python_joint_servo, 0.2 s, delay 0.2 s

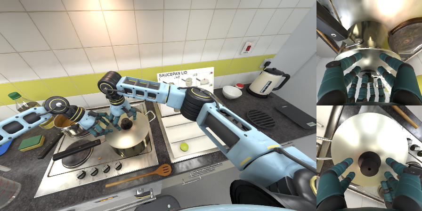R joints 82 1 -78 70 -102 98 126, 485 57 192, 0 0 -100, -52 85 0, 71, tips 19 -43 131, 19 44 131, -19 45 131, -19 -43 131. L joints 82 56 -90 97 -66 64 30, 489 146 165, -1 -57 -82, 100 -4 1, 37, tips 17 30 131, 19 -23 129, -19 -28 131, -19 28 131. Torso joints 821. Base. Camera 131 -20 622, 68 -19 -71, -26 -97 0
right.servo_j([1.435, 0.010, -1.366, 1.214, -1.772, 1.715, 2.195])
right.gripper.move(0.071)
right.move_thumb(0.019, -0.043, 0.131)
right.move_index(0.019, 0.044, 0.131)
right.move_middle(-0.019, 0.045, 0.131)
right.move_ring(-0.019, -0.043, 0.131)
left.servo_j([1.425, 0.978, -1.565, 1.692, -1.159, 1.109, 0.529])
left.gripper.move(0.037)
left.move_thumb(0.017, 0.030, 0.131)
left.move_index(0.019, -0.023, 0.129)
left.move_middle(-0.019, -0.028, 0.131)
left.move_ring(-0.019, 0.028, 0.131)
torso.move(0.821)
base.move(0.000, 0.000, 0.000)

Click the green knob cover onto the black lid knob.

right.servo_j([1.457, 0.018, -1.349, 1.225, -1.755, 1.741, 2.197])
right.gripper.move(0.070)
right.move_index(0.019, 0.043, 0.131)
right.move_middle(-0.019, 0.043, 0.131)
left.servo_j([1.408, 0.972, -1.571, 1.683, -1.156, 1.096, 0.518])
left.gripper.move(0.041)
left.move_thumb(0.018, 0.028, 0.131)
left.move_index(0.019, -0.028, 0.131)
left.move_middle(-0.019, -0.029, 0.131)
